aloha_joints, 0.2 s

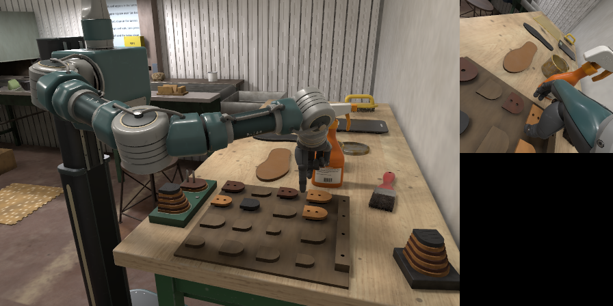R joints 78 18 -74 63 105 -75 -58, 604 47 959, 0 -1 -100, -15 99 -1, 62, tips 15 8 125, 24 85 125, 7 86 125, -10 40 66, -21 39 60. Torso joints 695. Camera 781 -703 1314, -42 84 -35, 90 44 -3
[1.356, 0.317, -1.285, 1.102, 1.824, -1.314, -1.019, 0.65, 0.015, 0.008, 0.125, 0.024, 0.085, 0.125, 0.007, 0.086, 0.125, -0.010, 0.040, 0.066, -0.021, 0.039, 0.060, 0.695]

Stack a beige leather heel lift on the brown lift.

[1.365, 0.240, -1.275, 0.946, 1.819, -1.331, -1.101, 0.65, 0.015, 0.008, 0.125, 0.024, 0.085, 0.125, 0.007, 0.086, 0.125, -0.010, 0.040, 0.067, -0.021, 0.039, 0.060, 0.695]
